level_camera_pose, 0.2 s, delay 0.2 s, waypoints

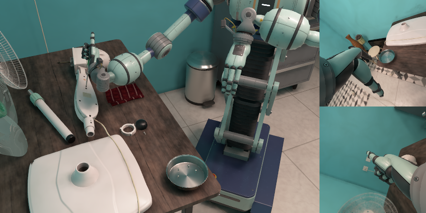R -350 699 1244, -87 -31 38, 38 7 92, 0, tips 69 93 80, 22 40 61, 5 39 59, -12 36 54. L 240 684 959, 0 100 0, 37 0 93, 96, tips 15 12 123, 21 -106 124, 4 -106 125, -13 -107 122. Camera 982, 0 64 77, 100 0 0
R412675561413469538538507592000t500500500i500500500m500500500r500500500 L560671490500600500537500593096t500500500i500500500m500500500r500500500

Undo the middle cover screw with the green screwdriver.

R412676561413469538537507592000t494503500i500504496m500505494r500503495
